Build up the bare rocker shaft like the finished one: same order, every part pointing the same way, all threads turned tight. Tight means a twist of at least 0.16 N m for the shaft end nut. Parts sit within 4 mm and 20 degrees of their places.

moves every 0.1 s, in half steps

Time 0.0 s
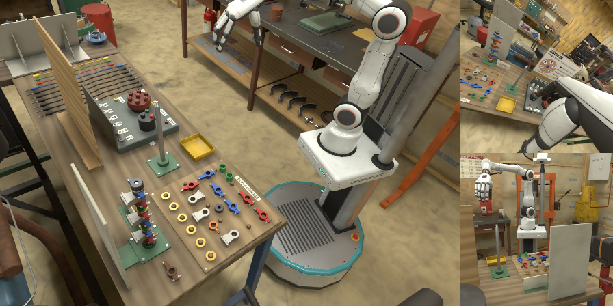C545 R519633533500600500406500465136t521485675i530648677m506649678r482650673l460647646e634585493

hold
Rt510505502i500505498m500501500
Rt552537501i502521490m500513498r500506498l500501499
Rt582581481i505540476m500532493r498517494l496506496
Rt572616452i507548465m500549483r495541479l491514490
Rt516623433i506535472m501552471r494541476l485526478
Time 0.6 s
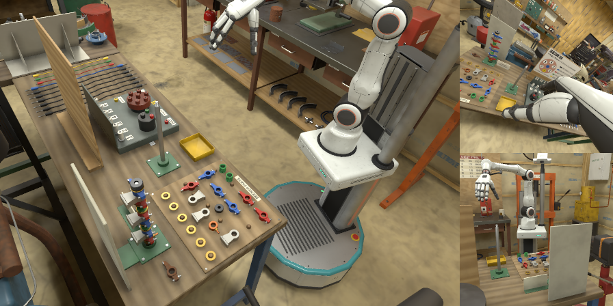C545 R519633533500600499406500465102t604558659i534682659m505682671r480669666l457649645e634585493

Rt476589447i503517484m501535475r495535475l487524478
Rt473543473i502508492m501513488r498513489l492514486
R502500500t486511495i499503497m500498502l496506493
Rt497488510i491471521m499466523r500482514l499498501
Rt490469518i486419539m499392522r503429527l502468518
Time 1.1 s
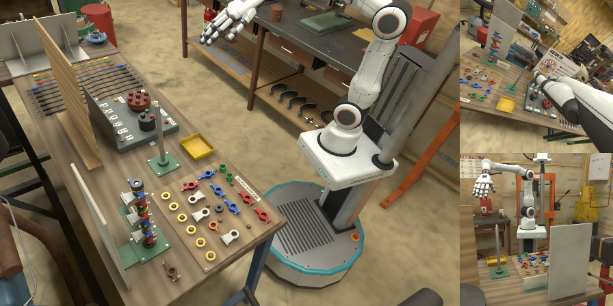C545 R520633533500600500406500465036t584642610i534693650m506706656r476697647l445668628e634585493

Rt475450516i489385530m502359471r508373496l515411510
Rt458439500i496408510m503392438r510379441l522393468
Rt461449491i501451497m504455440r506430430l518424442
Ri501486497m501492475r503483455l510475450
Rt488490494i500498500m500497490r501498488l504497481
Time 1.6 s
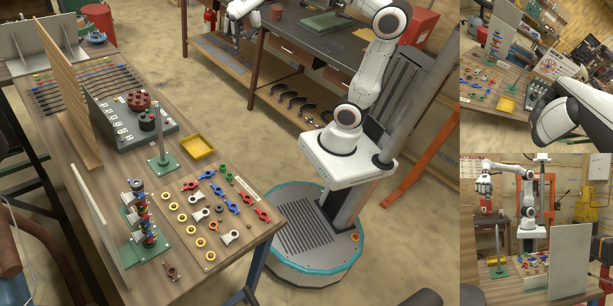C545 R520633533500600500406500465000t536568618i524577679m509562611r486557601l468555594e634585493

Rt495496497i500498499m500499494r500500492l501500492
Rt496497498i501492498m500500496l501500495 B501497500
Rt498497499i500494498r500501496 B504491500
Rt498498499i500497499 B507482500
B511473500
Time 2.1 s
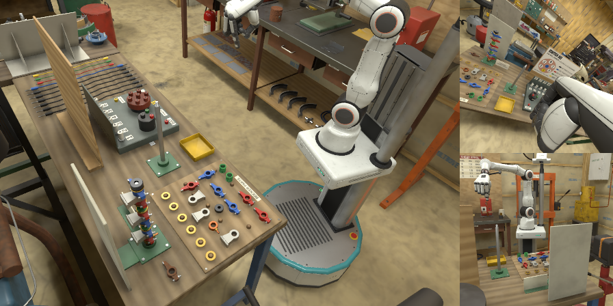C545 R517633536500600500406500465000t530563614i524568677m508562606r486557594l469555585e631585496

B514463500
B518456500
B520450500
B522445500
B524440500
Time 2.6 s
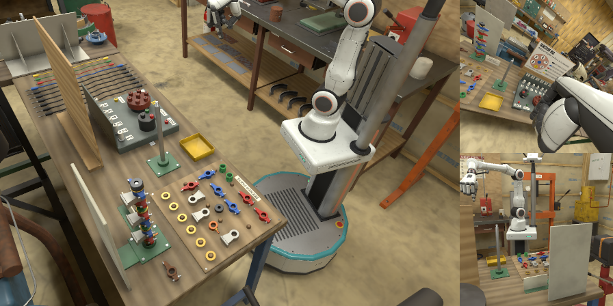C545 R500633555500600500406500465000t530562614i524568677m508562606r486557594l469555585e614585516

B525437500
B525437500
B525437500
B525438500
B524440500
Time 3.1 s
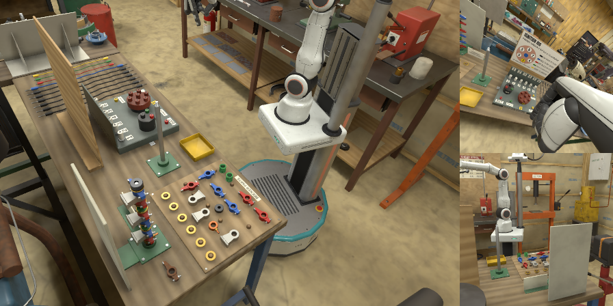C545 R477633580500600500406500465000t530562614i524568677m508562606r486557594l469555585e589585543

B522444501
B520450501
B518456500
R502498496 B515463500
B511471500
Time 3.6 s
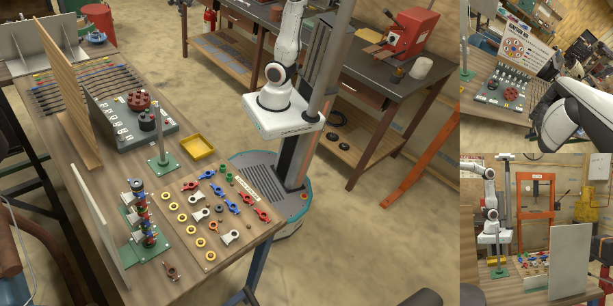C545 R456634604500600499406500465000t530562614i524568677m508562606r486557594l469555585e570585564

B507481500
B504490500
hold
hold
hold
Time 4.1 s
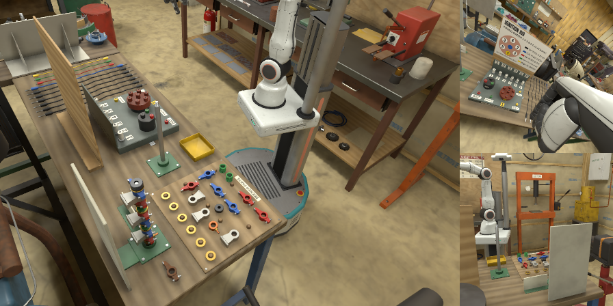C545 R452633607500600499406500465000t530562614i524568677m508562606r486557594l469555585e566585568

hold
R495484484498504500500
R488470461498508500500
R487468429498510500500
R489478405498510500500
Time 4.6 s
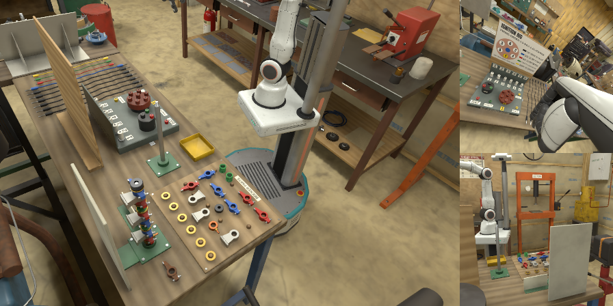C545 R450629600501600498405500470000t530562614i524568677m508562606r486557594l469555585e568585567

R495494392498510500500
R503508390496510500500
R509518388496508500500
R513524391496508502500
R515530395498506502500
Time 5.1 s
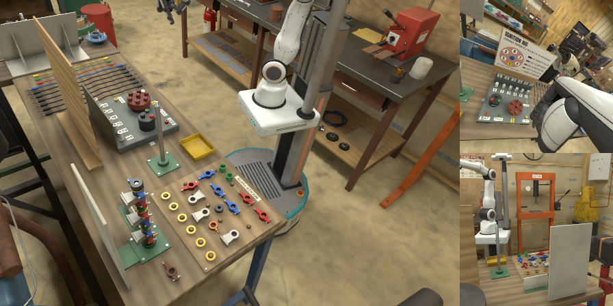C545 R450631573502600496403501477000t530562614i524568677m508562606r486557594l469555585e581586565

R519536395498504500500
R521540397496504500500
R523542399496504502500
R523544399496504502500
R525544401496504500500
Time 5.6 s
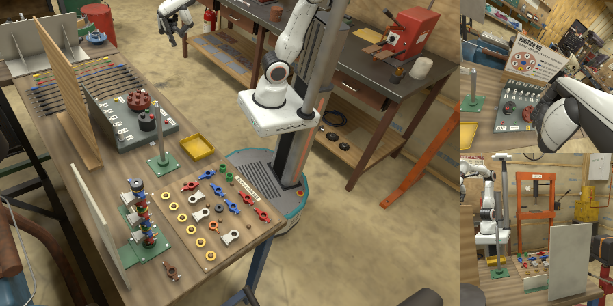C545 R456642542501600495401500483000t530562614i524568677m508562606r486557594l469555585e589588572

R527546403496504500500
R527548403
R527550405498502500500
R529552405498502500500
R531554405496502500500
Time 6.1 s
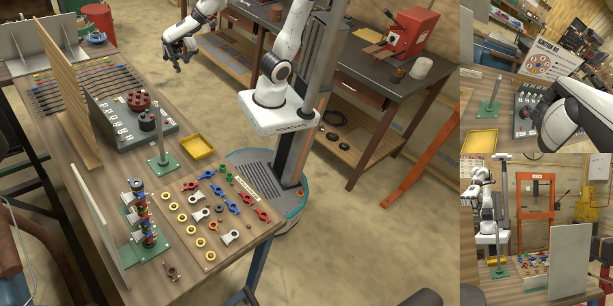C545 R463654518501600494401500486000t530562614i524568677m508562606r486557594l469555585e585588579

R531554407496502500500
R530556409496504500500
R531556407
R532556409496502498500
R532556411
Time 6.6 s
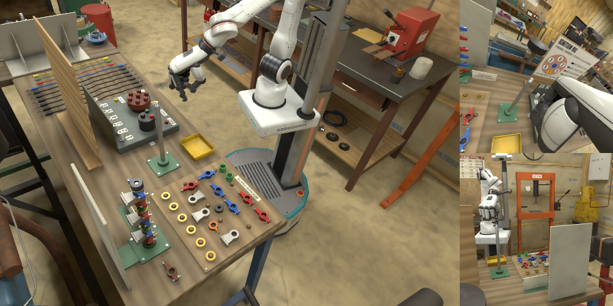C545 R472671490501600493401500489000t530562614i524568677m508562606r486557594l469555585e574586577

R532556411496502500500
R532558411
R534558412498502500500
R534556414498502498500
R532556413496502498500
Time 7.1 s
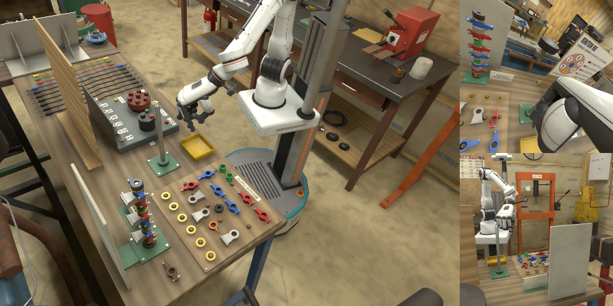C545 R481686466500600493400500491000t530562614i524568677m508562606r486557594l469555585e562585562

R534558414496502500500
R534558414
R534554414498502500500
R534554414
R534554414496502500500
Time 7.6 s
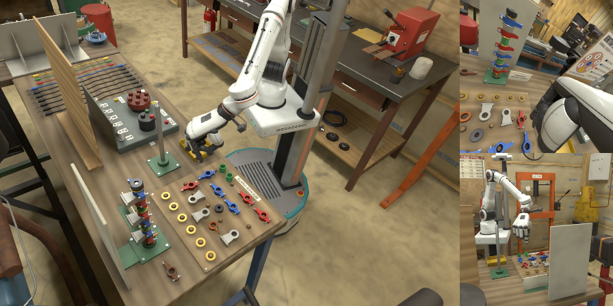C545 R490702441500600492400500493000t530562614i524568677m508562606r486557594l469555585e555590540

R534554414496502500500
R534554414
R534552412496502500500
R534550410
R532546409498502500500
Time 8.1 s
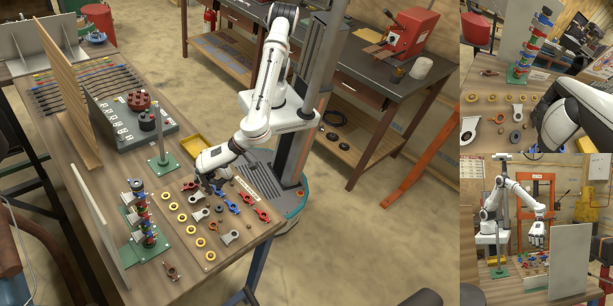C545 R500717416500600491400500495000t530562614i524568677m508562606r486557594l469555585e553602517

R530540413498502500500
R526530427496502500500
R519518447
R507506472
hold
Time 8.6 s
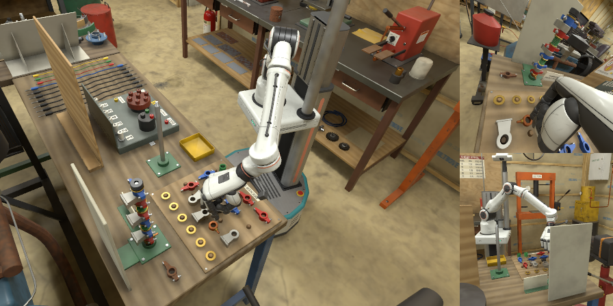C545 R506725399500600490400499496000t530562614i524568677m508562606r486557594l469555585e554615503

hold
R500498504
R500502502
R492520504
R484540505
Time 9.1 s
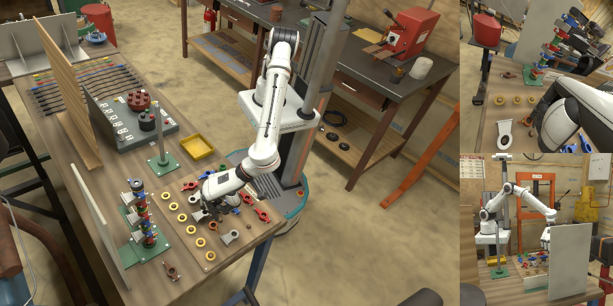C545 R505726399500599490400499496000t530562614i524568677m508562606r486557594l469555585e554615503

R486548505
R494538502
R498526502
R500518504
R502512504i500500501
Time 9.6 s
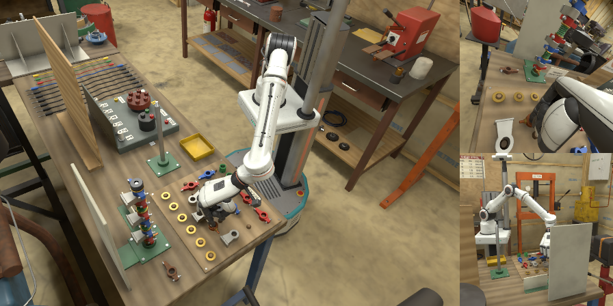C545 R503735399500599489400499496000t530562614i525566676m508562606r486557594l469555585e552619500

R502512504
Ri500502501
R502510504502500498500i499503501
Ri499504501
hold
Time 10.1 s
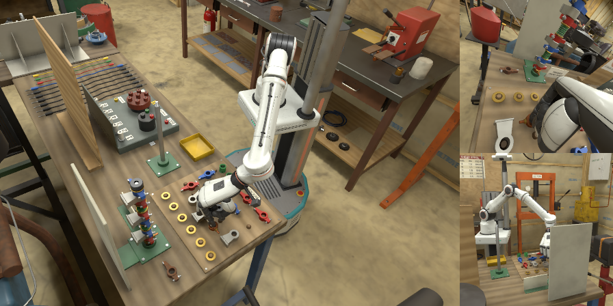C545 R503735399500599489400500496000t529562614i525566676m508562606r486557594l469555585e552619500

Ri499505501
R502504504i499505502
R504498504
R504494504i499506502
R504494506
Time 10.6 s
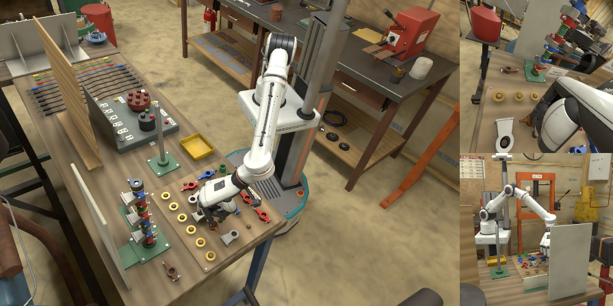C545 R504735399500599490400500496000t529562614i524570677m508562606r486557594l469555585e553619500

R504498506
R504502504
R504508502i500499500
R504514502i500498500
hold
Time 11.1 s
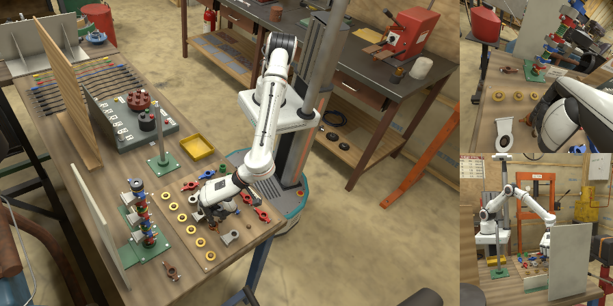C545 R504735400500599489400500496000t529562614i524570677m508562606r486557594l469555585e553618500

Ri500498499
hold
R504512504
R502504502
R510494498
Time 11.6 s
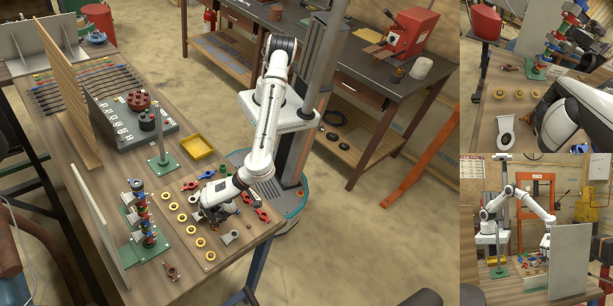C545 R504737400500599490400500496000t529562614i525565676m508562606r486557594l469555585e553619500

R518492497
R522494495
R520496495
R512498497
R504496500
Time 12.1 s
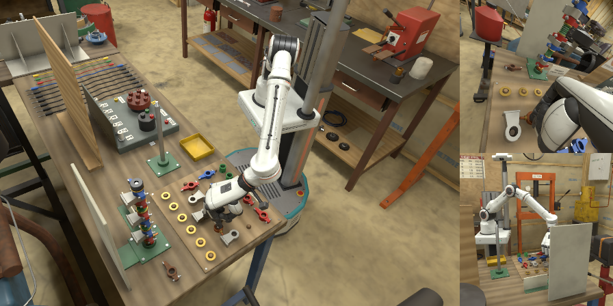C545 R509736398500599490400500496000t529562614i525565676m508562606r486557594l469555585e555619499

R502478504
R504458504
R506450506i500502501
R510456506
R508472506
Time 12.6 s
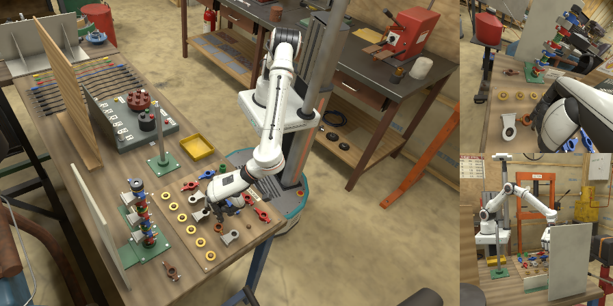C545 R510726399500599489400500496000t529562614i525566676m508562606r486557594l469555585e556615503

Ri499502501
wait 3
R500498502
hold
R500496502
hold
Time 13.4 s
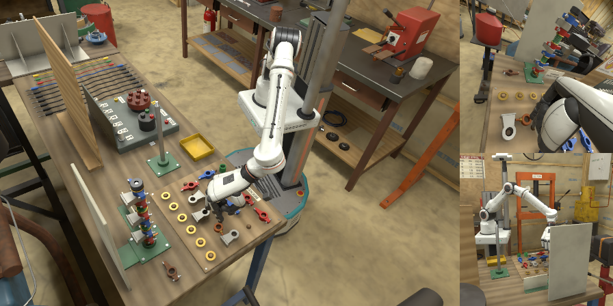C545 R510726399501599490400500496000t529562614i524568677m508562606r486557594l469555585e556614503

hold
hold
Rt500501503i499505501
Rt499498525i497524505
Rt496474554i497547506
Rt493442558i496561501l501500500
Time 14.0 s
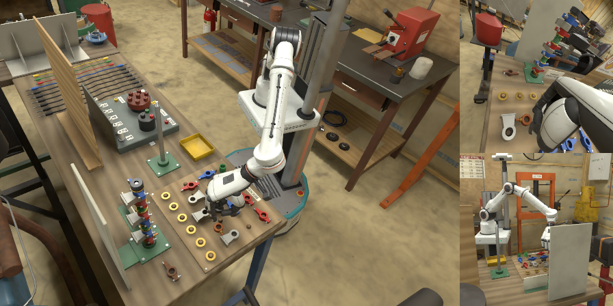C545 R510726399501599490400500496009t527552654i521602683m508562606r486557594l469555585e556614503

Rt493428536i498554496
Rt497451511i501536494
Rt499475498
Rt500490497l501501500
hold
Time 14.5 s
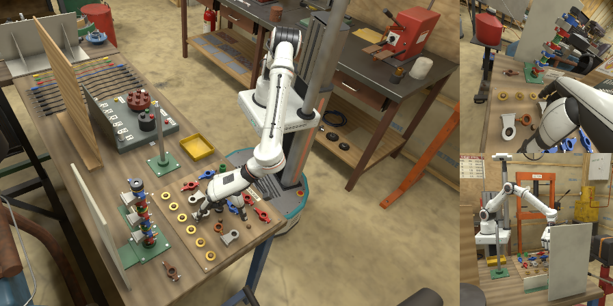C545 R510726399501599490400500496097t522486676i522648676m508562606r486557594l470555585e556614503

Rt499503501i499491502
R500494502t499511501i499485502
R500490502t500517501i500483501
R498486502i500488500
R498484502t500510500i500490500
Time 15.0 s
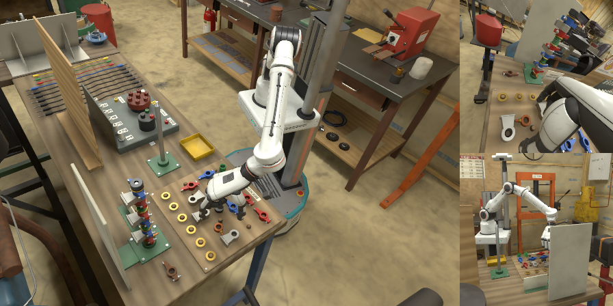C545 R510724399501599490400500496073t522501677i522629678m508562606r486557594l470556585e556614504

R496482502t500511500i500488500
R492482502t500514500i500488500
R490486500t500512500i500489498
R490488500t500510499i500488488
R488490499t500509494i501488482
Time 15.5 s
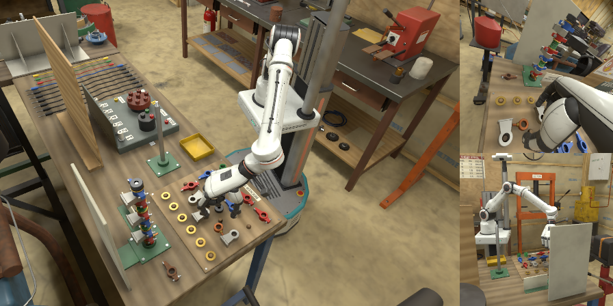C545 R508721399501599490400500496044t521519676i522607671m508562606r486557594l470556585e555613504

R486492499t500510486i502489482
R486496497t501509484i501497491
R488498497t500503491i501497496
R488500499t501505491i500498499
R490502500t501505494
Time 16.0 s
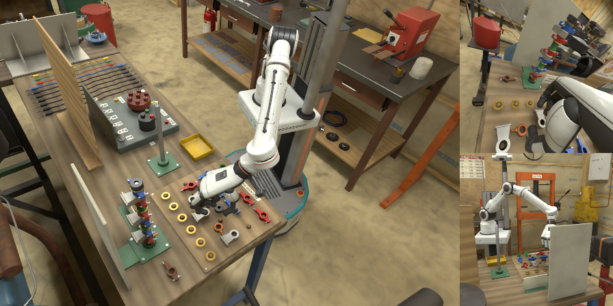C545 R504720398501599490400500496030t522529660i523600657m508562606r486557594l470556585e554614504

R492504500
R492508500
R494510500t499499502i500498499l500500499
R496512502t500502501i501494498m500500497r500500497l500500497
R500512502t500501499i500500499m501500500r499500500l500499500
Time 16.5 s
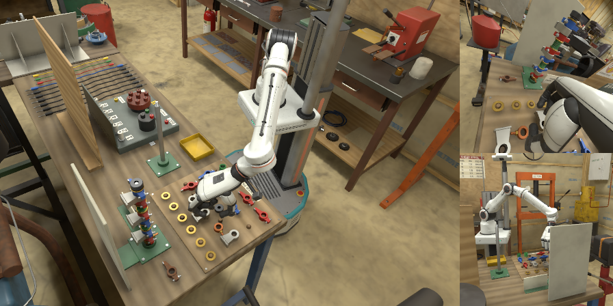C545 R502723397501599490400500496023t523534656i524595656m509562604r486557592l470556583e553616502

R502514502t501502499i501498499m500500499r500500499l501500500
R504514502t500499499i499503501m500500502r500500502l500500502
R508514504t501500500
R512514505
R514514503i500501500
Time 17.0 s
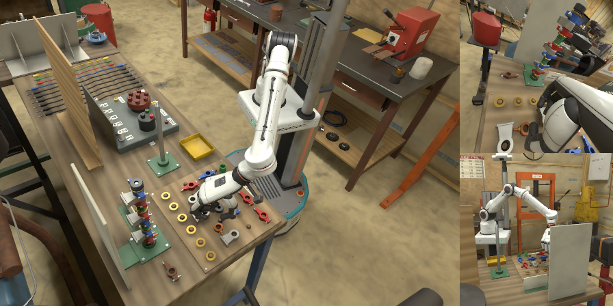C545 R504728397501599490400500496024t524535655i524598656m509562606r486557594l469555585e553617501

R516514503l501500500
R518512505
R518510507
R516508505
R514506505
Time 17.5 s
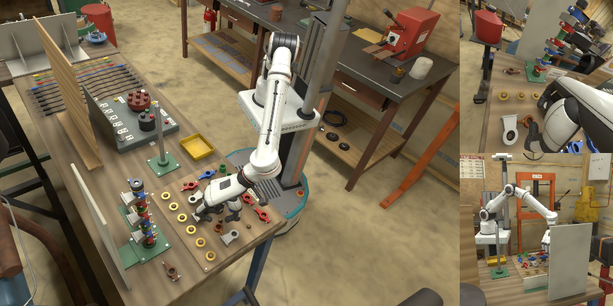C545 R508731398500599490400500496024t524535655i524599656m509562606r486557594l470555585e555618501

R512504505
R510502504
R510500502
hold
hold
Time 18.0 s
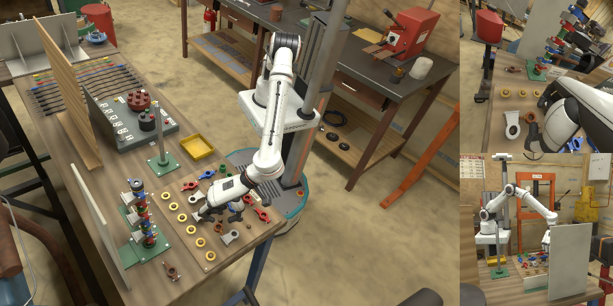C545 R510732398500599490400500496024t524535655i524599656m509562606r486557594l470555585e556617500

hold
R492522500
R486544495
R490548498
R496536500
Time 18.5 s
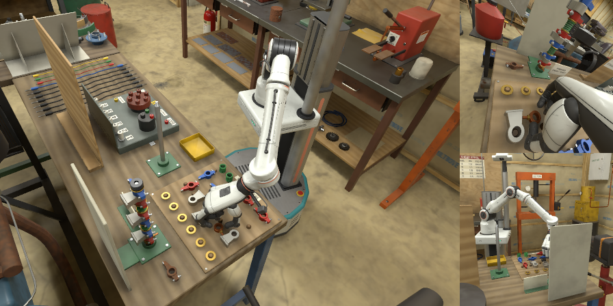C545 R508740397501600490400500496024t524535655i524599656m509562606r486557594l470555585e554622497

R500526502
R500520502
R500510502
hold
hold
Rt500505500i500496500
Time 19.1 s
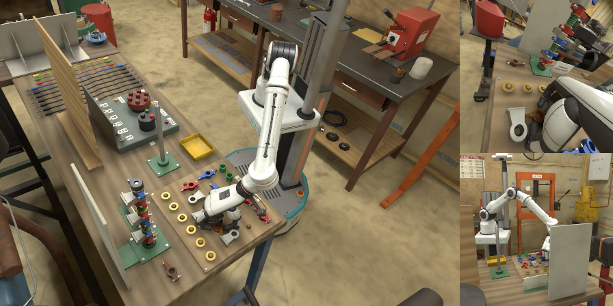C545 R508744397501599489400500496024t524535655i524598656m509562606r486557594l470555585e554624496

hold
Ri500496500
Ri500496501
R502502504t500502500i500496501
Ri500496500
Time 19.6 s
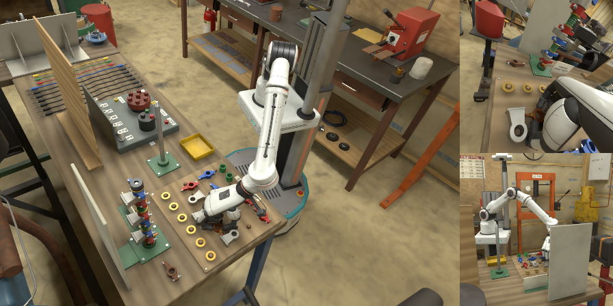C545 R508744397500599489400500496015t524540654i524592656m509561606r486557594l470555585e554624496

Rt501503500i501495500
hold
Rt500500499i500499500l500500499
Rt500503498i500497498m500500496r500501497l500500497
Rt501507497i501493497m500499495r500500496l501500496
Rr500500496l501501496
Rt501508498i501492498m500500495r500500496l501501496
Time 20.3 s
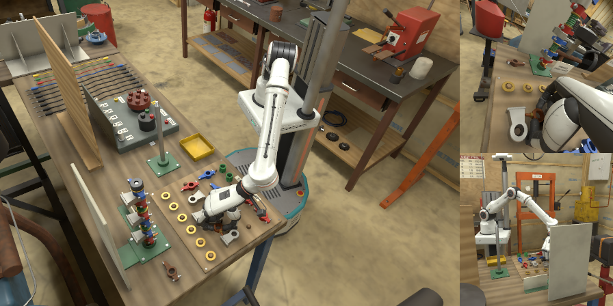C545 R508744397500599490400500496012t525542653i525590655m509561601r486557590l470556581e554624496

R502496504m500500495r500500496l501501496
R502492504r500500496
R500488502t500508498m500500496r500501496l500501497
R500480502m500500496r499501496l500501497
R498472504
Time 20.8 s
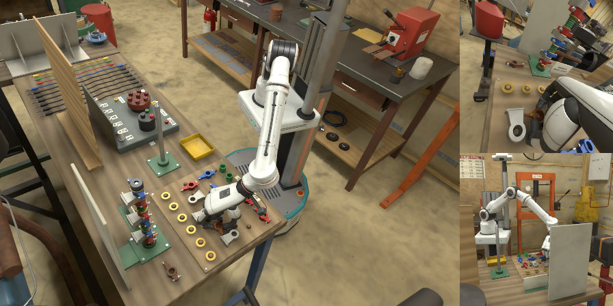C545 R508742397500599490400500496012t524542654i525590656m509561594r486558584l470558576e554623497

R493458512m500501496r499501496l500501497
R487442521
R480426533
R474416543m500502498r500502499l500501499
R467408550500498500500
